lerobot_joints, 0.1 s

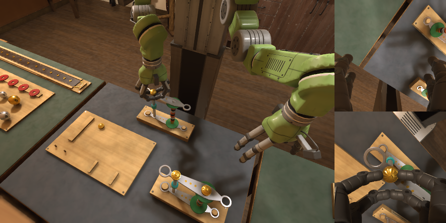R joints -36 -40 82 71 118 150 20, 346 -4 1030, 0 0 -100, -70 72 0, 20, tips 18 -18 131, 18 18 131, -18 5 130, -18 -6 130. L joints 30 -21 85 54 107 162 -157, 422 395 1080, 0 0 -100, 59 -81 0, 126, tips 18 74 147, 18 -74 147, -18 -74 147, -18 74 147. Torso joints 835. Base. Camera 768 258 1540, -57 -28 -77, -45 89 1
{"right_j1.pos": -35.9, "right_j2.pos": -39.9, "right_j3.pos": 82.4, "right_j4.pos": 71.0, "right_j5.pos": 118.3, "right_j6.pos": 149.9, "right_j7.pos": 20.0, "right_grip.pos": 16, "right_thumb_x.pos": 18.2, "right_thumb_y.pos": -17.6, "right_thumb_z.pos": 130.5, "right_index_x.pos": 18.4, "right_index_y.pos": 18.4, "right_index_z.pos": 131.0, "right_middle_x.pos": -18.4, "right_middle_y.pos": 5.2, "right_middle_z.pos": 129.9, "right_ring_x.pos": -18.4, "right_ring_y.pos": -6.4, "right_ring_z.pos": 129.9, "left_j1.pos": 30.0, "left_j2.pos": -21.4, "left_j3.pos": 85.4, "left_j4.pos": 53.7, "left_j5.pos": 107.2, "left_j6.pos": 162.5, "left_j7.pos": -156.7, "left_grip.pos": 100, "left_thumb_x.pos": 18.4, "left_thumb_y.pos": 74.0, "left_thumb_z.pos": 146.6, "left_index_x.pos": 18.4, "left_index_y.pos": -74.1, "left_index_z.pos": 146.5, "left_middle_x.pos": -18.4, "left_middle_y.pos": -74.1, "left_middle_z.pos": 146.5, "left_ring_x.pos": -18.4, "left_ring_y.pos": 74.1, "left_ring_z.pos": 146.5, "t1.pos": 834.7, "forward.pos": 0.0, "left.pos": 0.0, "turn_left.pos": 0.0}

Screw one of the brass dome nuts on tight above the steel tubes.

{"right_j1.pos": -34.4, "right_j2.pos": -40.1, "right_j3.pos": 82.3, "right_j4.pos": 71.5, "right_j5.pos": 118.0, "right_j6.pos": 150.2, "right_j7.pos": 46.4, "right_grip.pos": 4, "right_thumb_x.pos": 18.2, "right_thumb_y.pos": -11.5, "right_thumb_z.pos": 127.9, "right_index_x.pos": 18.4, "right_index_y.pos": 8.1, "right_index_z.pos": 126.5, "right_middle_x.pos": -18.4, "right_middle_y.pos": -2.9, "right_middle_z.pos": 125.5, "right_ring_x.pos": -18.4, "right_ring_y.pos": 2.5, "right_ring_z.pos": 125.0, "left_j1.pos": 30.0, "left_j2.pos": -21.4, "left_j3.pos": 85.4, "left_j4.pos": 53.7, "left_j5.pos": 107.2, "left_j6.pos": 162.5, "left_j7.pos": -156.7, "left_grip.pos": 100, "left_thumb_x.pos": 18.4, "left_thumb_y.pos": 74.0, "left_thumb_z.pos": 146.6, "left_index_x.pos": 18.4, "left_index_y.pos": -74.1, "left_index_z.pos": 146.5, "left_middle_x.pos": -18.4, "left_middle_y.pos": -74.1, "left_middle_z.pos": 146.5, "left_ring_x.pos": -18.4, "left_ring_y.pos": 74.1, "left_ring_z.pos": 146.5, "t1.pos": 835.1, "forward.pos": 0.0, "left.pos": 0.0, "turn_left.pos": 0.0}
